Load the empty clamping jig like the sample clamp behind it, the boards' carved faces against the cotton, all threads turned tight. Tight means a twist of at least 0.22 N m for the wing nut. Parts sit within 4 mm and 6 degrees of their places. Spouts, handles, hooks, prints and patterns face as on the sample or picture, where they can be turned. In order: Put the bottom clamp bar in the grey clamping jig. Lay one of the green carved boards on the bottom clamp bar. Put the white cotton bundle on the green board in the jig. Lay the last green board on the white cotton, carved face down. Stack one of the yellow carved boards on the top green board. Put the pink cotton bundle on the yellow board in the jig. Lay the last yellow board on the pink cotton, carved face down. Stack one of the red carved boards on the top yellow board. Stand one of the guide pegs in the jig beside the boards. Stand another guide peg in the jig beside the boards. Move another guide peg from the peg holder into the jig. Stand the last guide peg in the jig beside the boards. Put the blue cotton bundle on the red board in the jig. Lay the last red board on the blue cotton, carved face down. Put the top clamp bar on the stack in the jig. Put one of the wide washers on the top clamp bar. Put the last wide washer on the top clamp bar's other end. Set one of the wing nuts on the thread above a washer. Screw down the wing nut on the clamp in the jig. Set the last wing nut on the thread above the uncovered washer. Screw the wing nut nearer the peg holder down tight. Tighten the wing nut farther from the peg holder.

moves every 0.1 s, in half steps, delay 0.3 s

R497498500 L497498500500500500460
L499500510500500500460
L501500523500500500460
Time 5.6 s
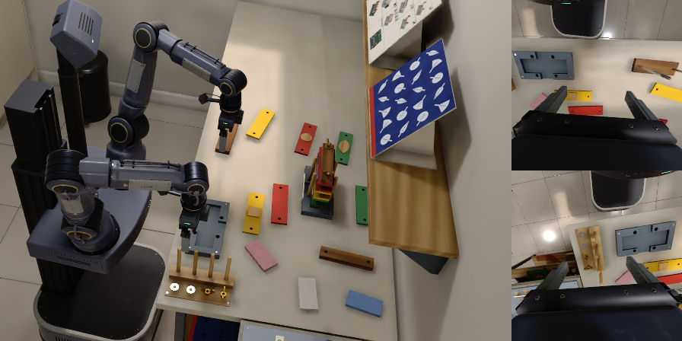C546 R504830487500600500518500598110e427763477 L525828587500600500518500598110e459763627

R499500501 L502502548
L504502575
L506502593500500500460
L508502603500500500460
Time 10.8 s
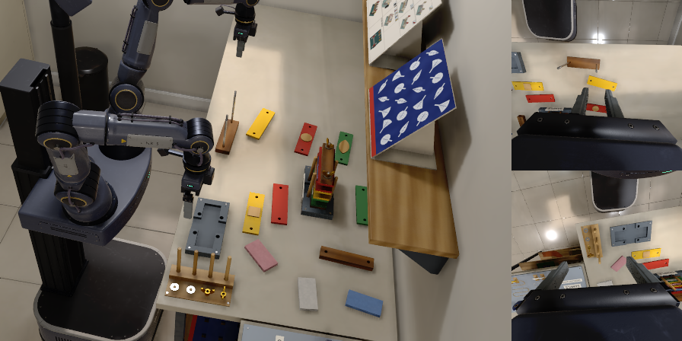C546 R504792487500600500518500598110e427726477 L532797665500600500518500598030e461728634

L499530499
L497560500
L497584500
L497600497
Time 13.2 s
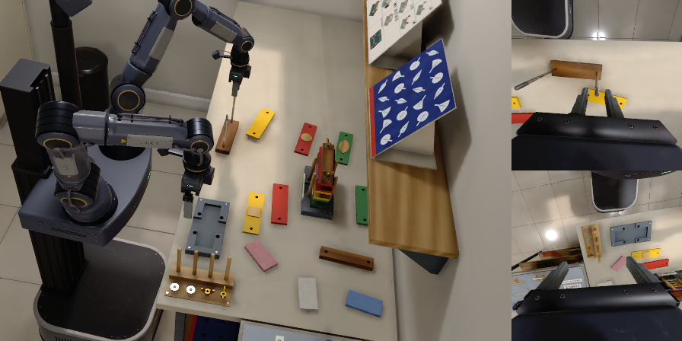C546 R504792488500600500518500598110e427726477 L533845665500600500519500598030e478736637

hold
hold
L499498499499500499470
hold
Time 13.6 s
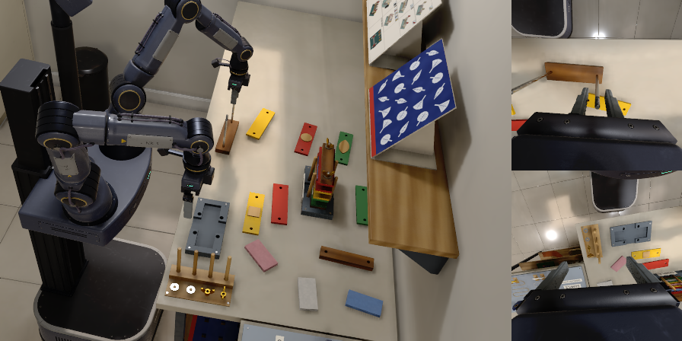C546 R504792488500600500518500598110e427726477 L533850665500600500519500598030e481739638

hold
hold
hold
L497498500
hold
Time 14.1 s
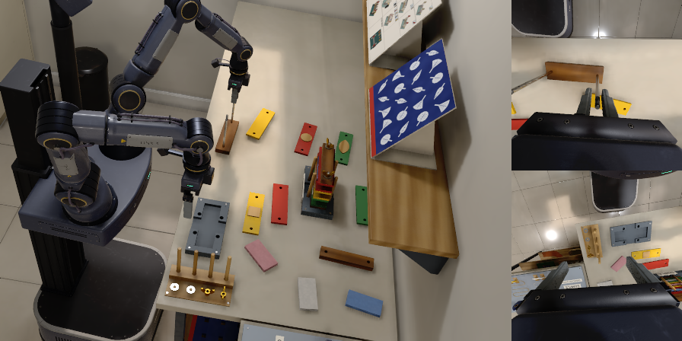C546 R504792488500600500518500598110e427726477 L533851665500600499519501598008e481739639

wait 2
L497484497500498500500
L495470487500496500500
L493464461500486500500
L489468432499476501500
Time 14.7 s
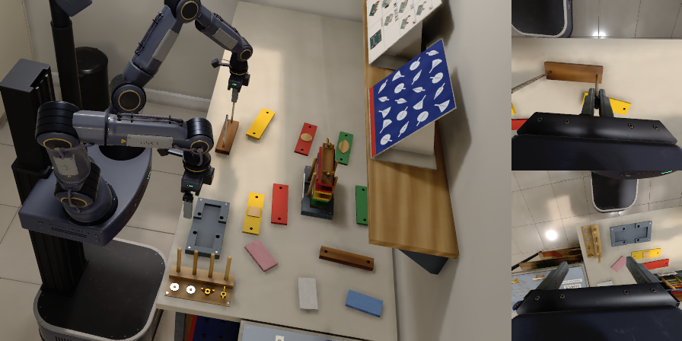C546 R504792488500600500518500598110e427726477 L533850665500600500519500598008e481738638

L487472409497468500500
L485476399497464500500
L485478396497462500500
L485480399499462501500
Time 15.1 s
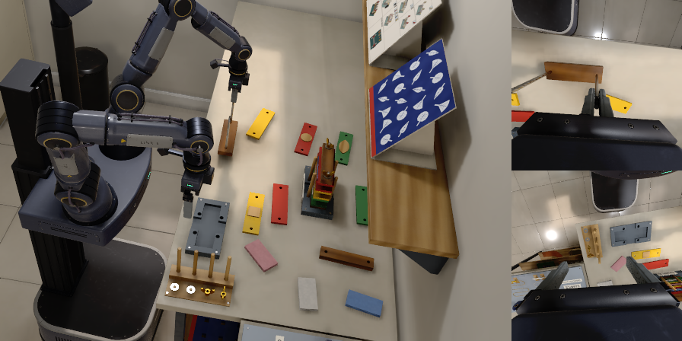C546 R504792488500600500518500598110e427726477 L531844653500600500504500600008e475733633

L485480399497462500500
L485480399497462500500
L483480400497462500500
L483480397497462500500
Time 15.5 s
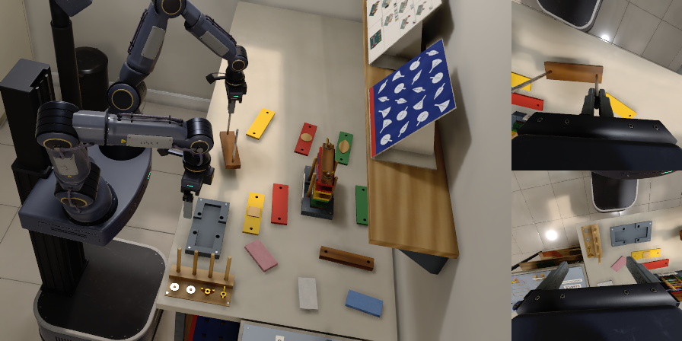C546 R504792488500600500518500598110e427726477 L528840632500600501477499597008e470729628

L483480397497462500500
L485480399497462500500
L485480399497462500500
L485480399497464500500
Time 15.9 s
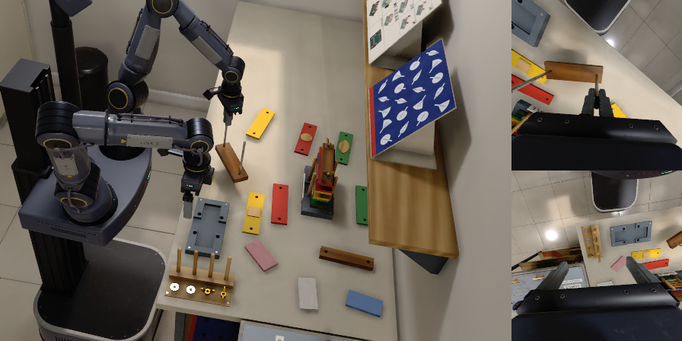C546 R504792488500600500518500598110e427726477 L525837611500600500452500588008e467727623

L485482407499466499500
L488486421499470499500
L491500448497480500500
L495512473497490500500
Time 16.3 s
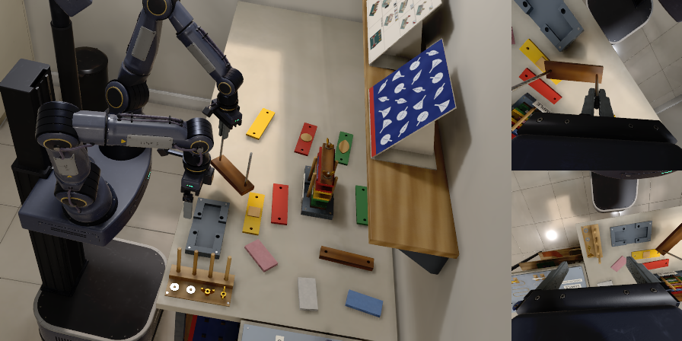C546 R504792487500600500518500598110e427726477 L523833591500600501431500572008e467725617

L497512492
hold
hold
hold
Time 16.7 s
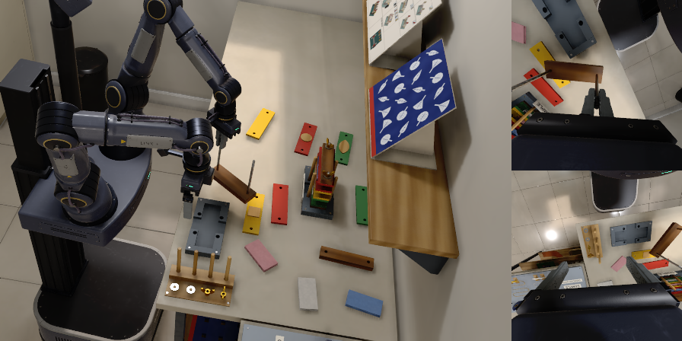C546 R504792487500600500518500598110e427726477 L522835583499600500424500565008e470726613

hold
hold
L500498503
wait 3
L497496500 B500501498
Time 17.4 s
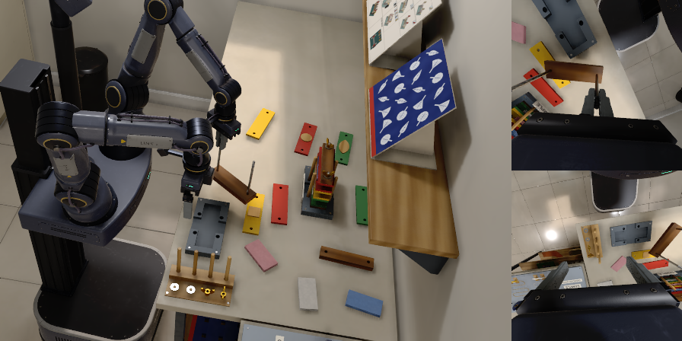C546 R504792487500600500518500598110e427726477 L522835584499600500424500565008e470726613

B498504491
B497509481
B495515470
B493521460
B492525451
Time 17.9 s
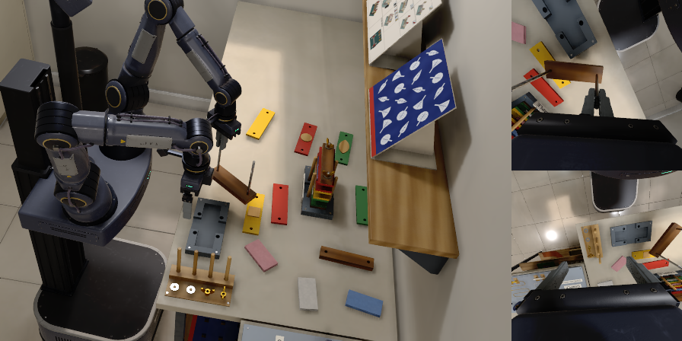C546 R503792487500600500520500598110e425726478 L522835583499600500425500567008e471726613

B491529443
B490533435
B489536428
B489538424
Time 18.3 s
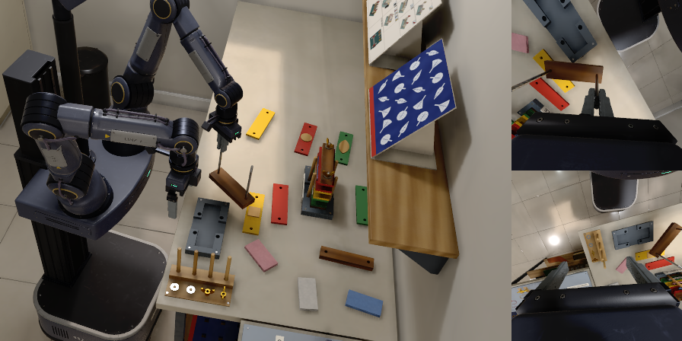C546 R493792487500600500531500595110e413726488 L523835579499600500434500575008e477726616

B489540420
B488541417
B488543414
B488542417
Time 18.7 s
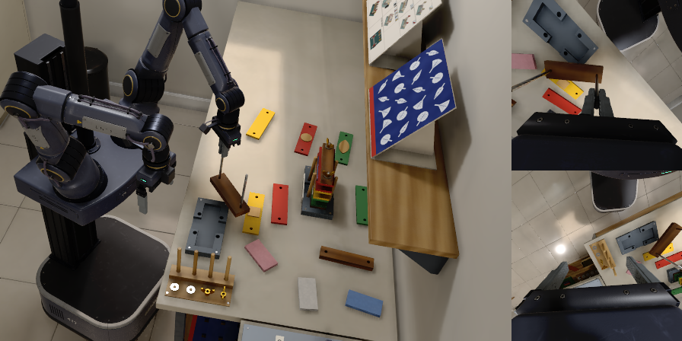C546 R475792488500600500551500586110e397726507 L524835573499600500451500587008e487726618

B488541419
B488540421
B489539422
B490535430
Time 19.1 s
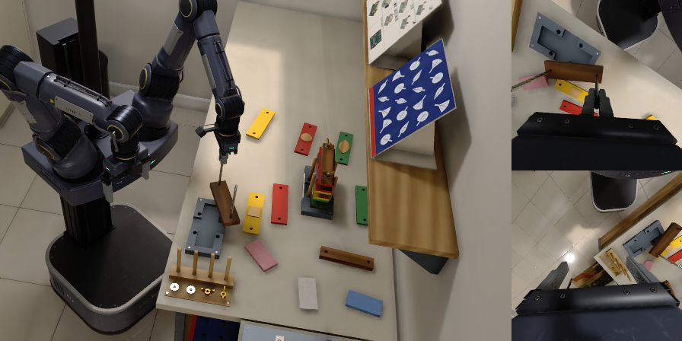C546 R456792495500600500570500572110e385726531 L524835565499600500473500596008e498726618

B490532435
B491528444
B492525450
B494520460
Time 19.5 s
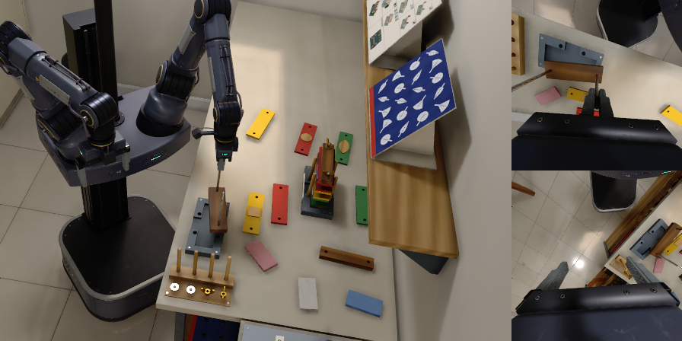C546 R441792504500600500584500555110e379726554 L522835558499600500495500600008e508726616

B495514471
B497510481
B498504492
hold
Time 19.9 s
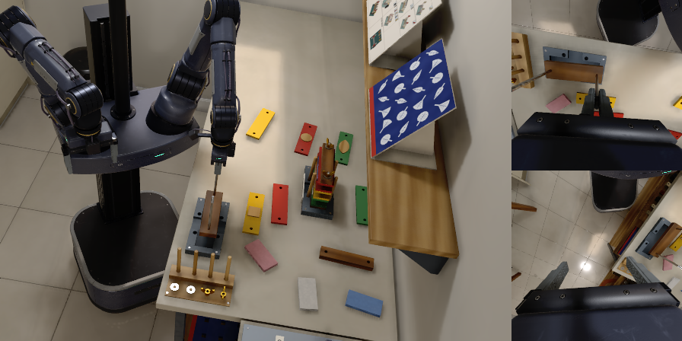C546 R433792511500600500590500543110e378726568 L520835554499600500508500600008e513726613

hold
hold
hold
L506512500496502504500
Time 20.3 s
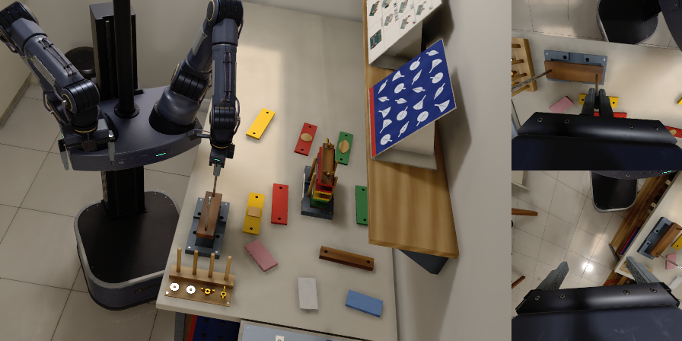C546 R431792513500600500591500541110e378726570 L520835553500600500510500599008e514726613

L510526495495502509500
L510536495496502510500
L507534495496500507500
L503522500
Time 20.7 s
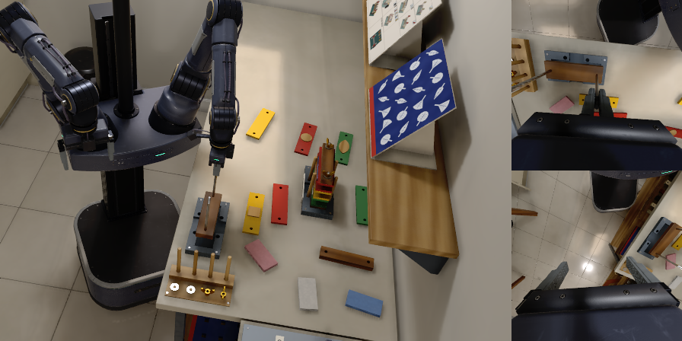C546 R431792513500600500591500541110e378726570 L520837553498600499511501599008e515726611

hold
hold
hold
hold
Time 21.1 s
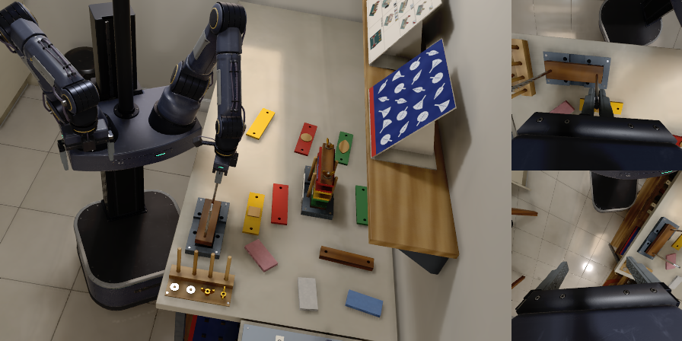C546 R431792513500600500591500541110e378726570 L522843552493600498511503599008e517728608

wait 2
L499500501
L499502501
L499506501500498500500
L499506501
L501504501
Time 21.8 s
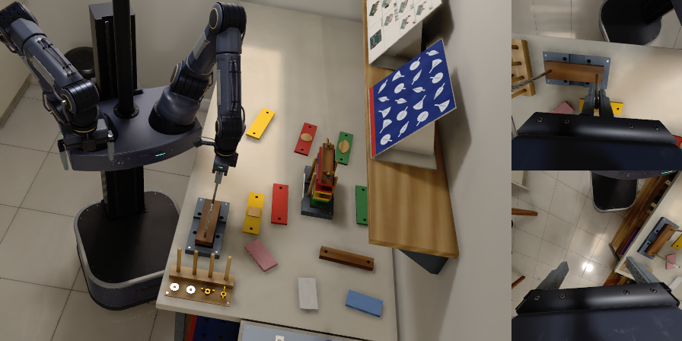C546 R431792513500600500591500541110e378726570 L522843552493600498511503599008e517728607

L506500505
hold
hold
L500498503
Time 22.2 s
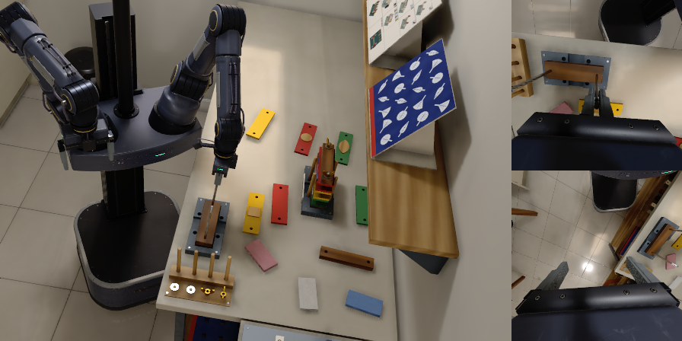C546 R431792513500600500591500541110e378726570 L522845552494600499510502599008e517729606

L496502502500500497500
L494506500500500494500
L492506500500500494500
L492504500500500494500
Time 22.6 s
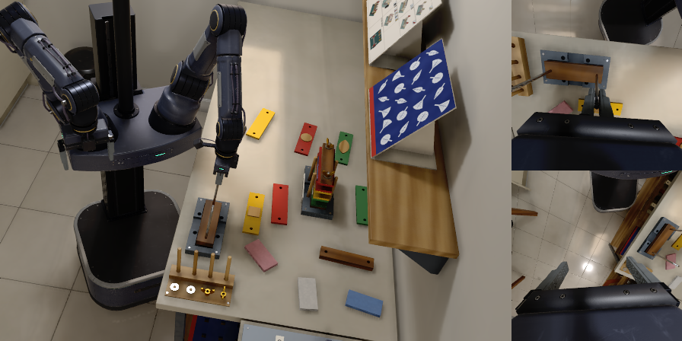C546 R431792513500600500591500541110e378726570 L522845553493600498510502599008e517729606

L492504500
L490504499501500496500
L491504497500500494500
hold
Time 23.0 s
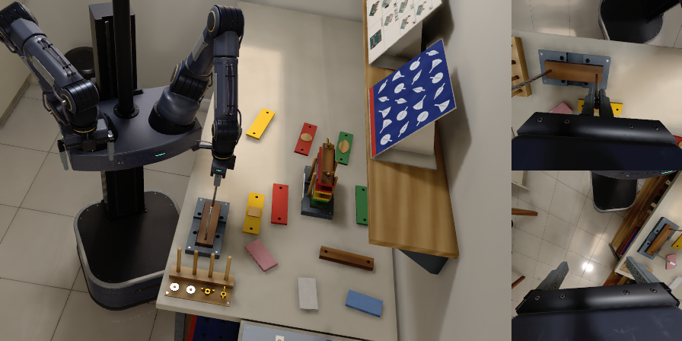C546 R431792513500600500591500541110e378726570 L521847553498600499510501599008e515729604

hold
L500498503499500501500
hold
hold
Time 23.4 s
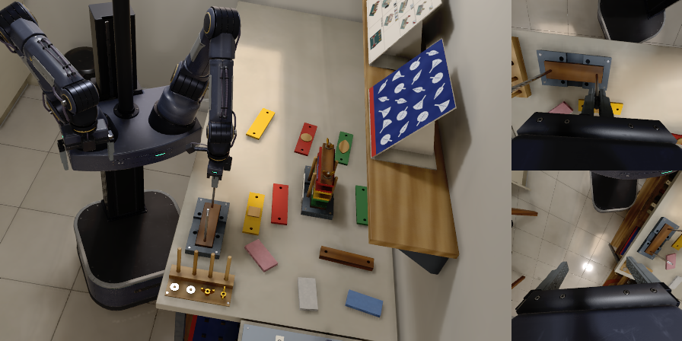C546 R431792513500600500591500541110e378726570 L519848552501600500511500599008e513729602

hold
hold
hold
L500500503500500500518
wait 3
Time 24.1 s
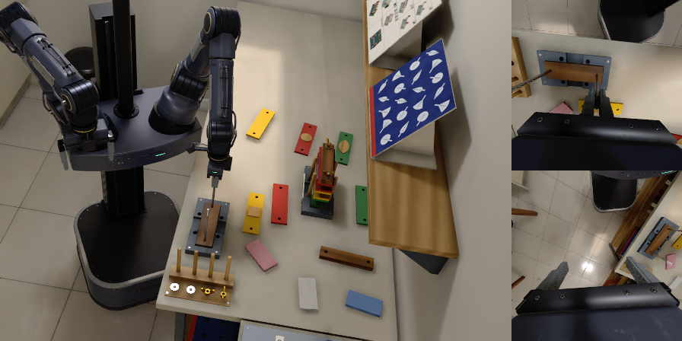C546 R431792513500600500591500541110e378726570 L519848552501600500511500599008e513729602

hold
hold
L499494501
L499480501
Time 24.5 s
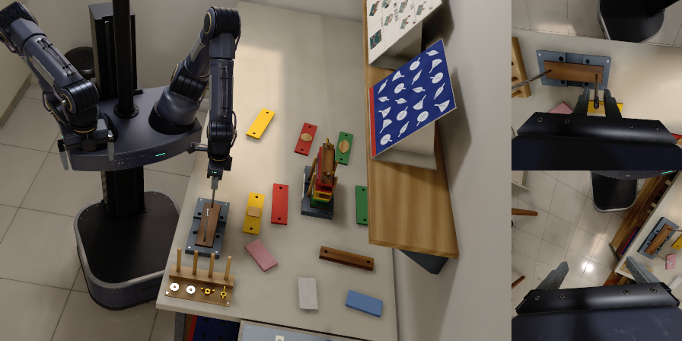C546 R431792513500600500591500541110e378726570 L520848552501600500511500599026e513729602

L499462501
L499434501
L501418501
L509432508500502500500
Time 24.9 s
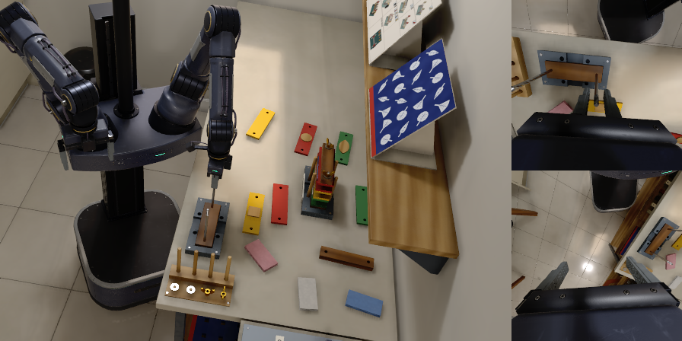C546 R431792513500600500591500541110e378726570 L519844552501600500511500599026e513728605

L519460518501508501540
L542490534501516501540
L564508551500524500540
L580518563500530500540
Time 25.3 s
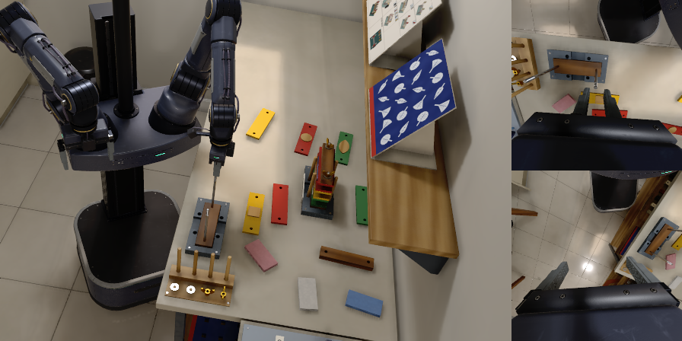C546 R431792513500600500591500541110e378726570 L521831554500600500513500599026e514725616

L586518569500534500537
L590520570500536500500
L586520569500534500500
L588520570500536500500
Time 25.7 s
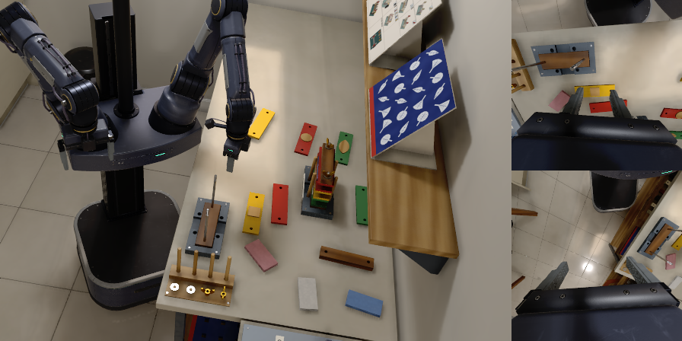C546 R431792513500600500591500541110e378726570 L537834565500600500533500594064e519725624

L587520567500534497500
L589520569500534497500
L589520569500536500500
L589520572500536500500
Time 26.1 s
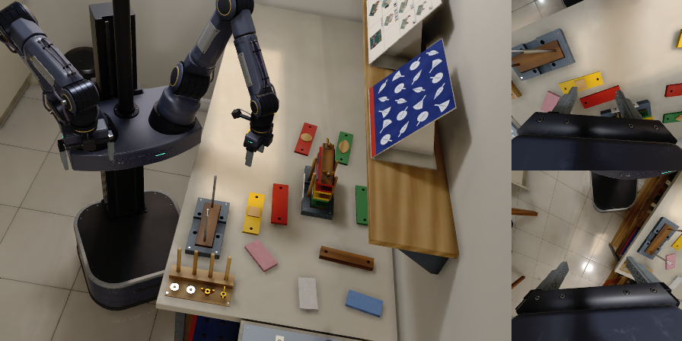C546 R431792513500600500591500541110e378726570 L555838579500600500555501584072e522727627

L589520569501536499500
L589520569500536497500
L587520567500536500500
L586518569500534500500
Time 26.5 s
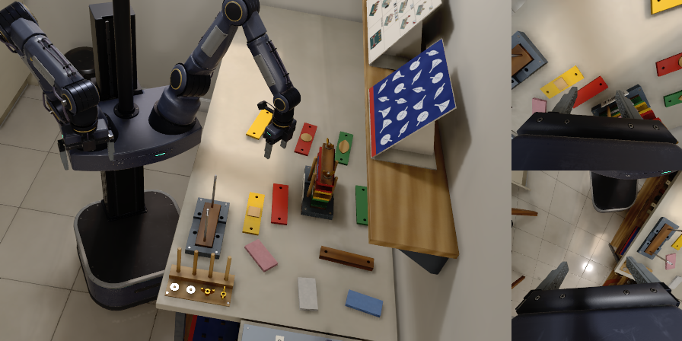C546 R431792513500600500591500541110e378726570 L574843594499600500574501568072e528729626

L588520570501536499500
L585520568500536497500
L588520570500536497500
L586520569500534500500
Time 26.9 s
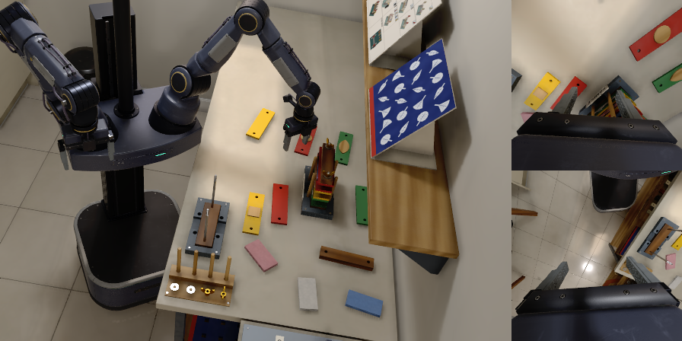C546 R431792513500600500591500541110e378726570 L592847607499600500588501547072e538735624

L585526568500534500500
L579542562500532500500
L576556559500530497500
L576560559500530497500
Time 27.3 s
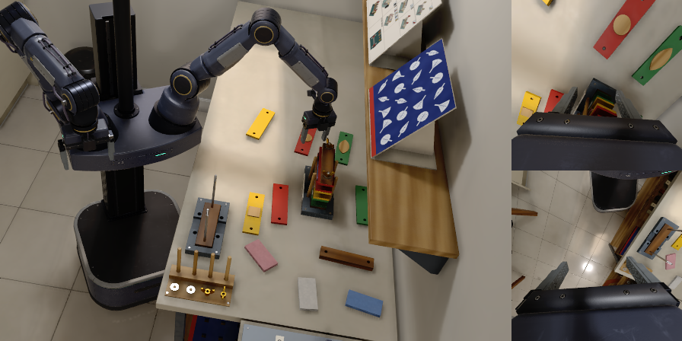C546 R431792513500600500591500541110e378726570 L610852622499600500597501524072e550744626

L576554559500530497500
L579544562500532500500
L580536563500532500500
L582532565500532497500
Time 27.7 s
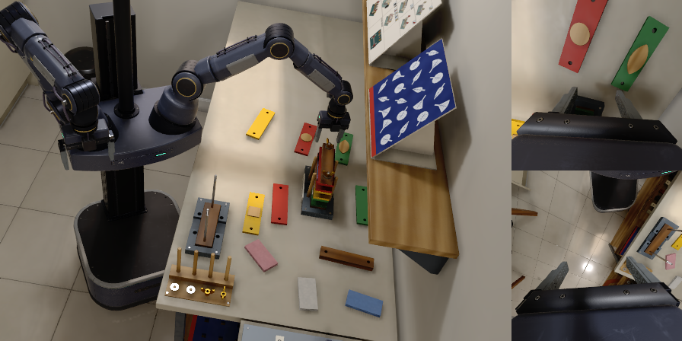C546 R431792513500600500591500541110e378726570 L627864634499600500600501503072e563760630

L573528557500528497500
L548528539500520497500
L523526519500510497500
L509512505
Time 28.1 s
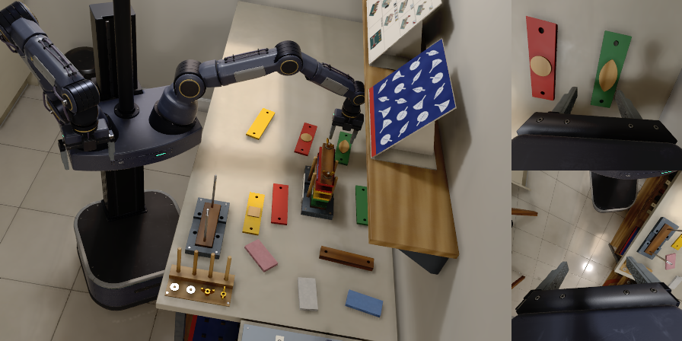C546 R431792513500600500591500541110e378726570 L643871647499600500598501481072e572781638

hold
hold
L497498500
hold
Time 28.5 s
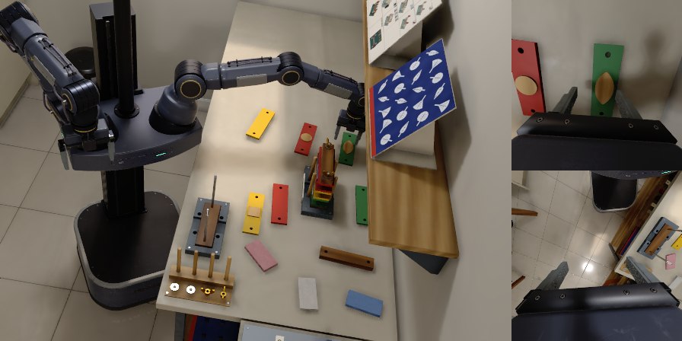C546 R431792513500600500591500541110e378726570 L646875649500600500597500476072e574789639

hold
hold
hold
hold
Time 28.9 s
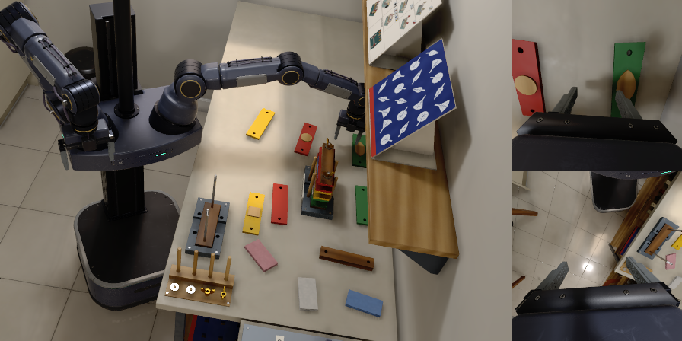C546 R431792513500600500591500541110e378726570 L646875649500600500597500477072e573788639

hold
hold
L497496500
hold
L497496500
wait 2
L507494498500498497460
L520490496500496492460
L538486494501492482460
